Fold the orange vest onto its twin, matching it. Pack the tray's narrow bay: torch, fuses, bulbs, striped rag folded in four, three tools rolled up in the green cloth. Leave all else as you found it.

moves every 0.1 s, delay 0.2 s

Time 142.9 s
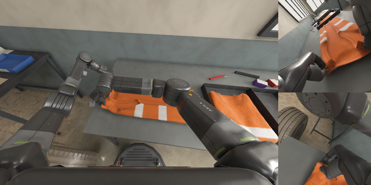C553 R448623324507600498405507531002t515531624i522549625m505546626r487547622l473549610e546574309 L454623372509600500400509496001t515454622i518438625m504439625r487444622l473442609e420586299 E500550

R515479496e518478509 L515479497500500502500
R517480497501500501500e518479508 L517480497
R517482496500500501500 L518481496500500502500
R516485497 L517484496
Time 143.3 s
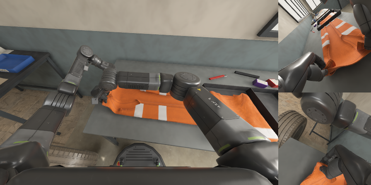C553 R452616323504600499405504531002t515531624i522549625m505547626r487547622l473549610e551569312 L458616371506600500400506496001t515454622i518438625m504439625r487444622l473442609e421585299 E500550

R514488497 L515487497
R511491498 L512491498
R508493498 L509493498
R505496498
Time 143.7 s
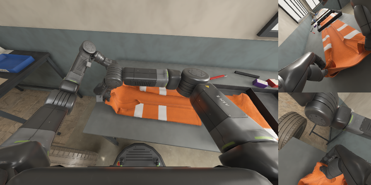C553 R458610322503600499405504531002t515531624i522549625m505547626r487547622l473549610e558565313 L464610370505600500400505496001t515454622i518438625m504439625r487444622l473442609e422584301 E500550

hold
hold
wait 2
R504496499 L504495499500500501500
R507492498500500501500 L507492498
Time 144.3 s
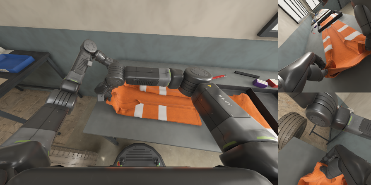C553 R460609322504600499405504531002t515531624i522549625m505547626r487547622l473549610e560565313 L466609370505600500400505496001t515454622i518438625m504439625r487444622l473442609e423584301 E500550

R511487498 L512487498500500501500
R515484497 L515484497500500501500
R519480497501499501500 L519480497500500502500
R522478497 L522477496
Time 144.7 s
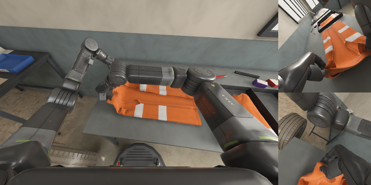C553 R462606322503600499405503531002t515531624i522549625m504547626r487547622l473549610e562564314 L469606370504600500400504496001t515454622i518438625m504439625r487444622l473442609e424583302 E500550

R524477496 L525475496500500502500
R524477495500500501500 L525477496
R524478496 L525478496
R525478496 L525478496500500501500
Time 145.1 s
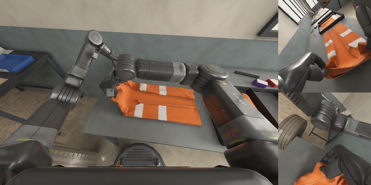C553 R471598321502600500405501531002t515531624i522549625m504547626r487547622l473549610e570560314 L477598369502600500400502496001t515454622i518438625m504439625r487444622l473442609e428580305 E500550

R526479496 L527478496
R527479495500500501500e526489495 L527479496500500501500e511484508
R527481495e526489494 L527480495e508481508
R527481496 L527480495e506480507
